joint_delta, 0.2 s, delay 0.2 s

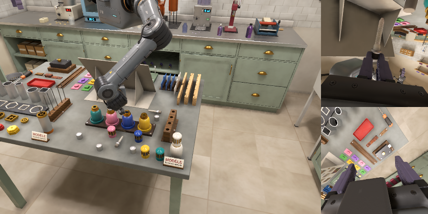R joints -12 137 12 102 -73 43 119, 425 -459 493, 0 0 -100, 0 -100 0, 94. L joints 75 63 -112 81 -83 73 -29, 308 316 215, -45 -86 -24, 89 -46 0, 15. Torso joints 755. Base. Camera 768 1131 751, -56 -58 -59, -72 69 0

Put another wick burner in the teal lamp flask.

R501500500500499501499500 L544362424398642601623495 B500500500
